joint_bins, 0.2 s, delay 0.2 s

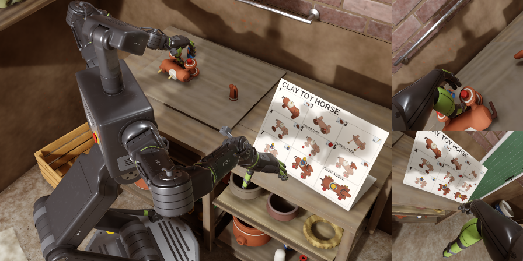R joints 19 118 -24 138 77 -42 52, 354 -347 197, 0 0 -100, 100 0 0, 96, tips 15 -12 123, 21 106 124, 4 106 125, -13 107 122, -28 104 102. L joints 16 99 -36 126 25 -46 85, 440 436 126, 28 10 -95, -92 -27 -30, 41, tips 15 -19 125, 24 -75 126, 7 -75 125, -10 -41 63, -22 -39 59. Torso joints 351. Base. Camera -204 -1163 1359, 28 66 -70, 91 -41 -3

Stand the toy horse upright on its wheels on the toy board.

128 128 128 128 128 128 128 255 128 128 128 128 128 128 128 128 128 128 128 128 128 128 128 145 141 85 134 79 138 170 202 128 128 128 128 128 128 128 128 128 128 128 129 128 128 128 128 128 128 128
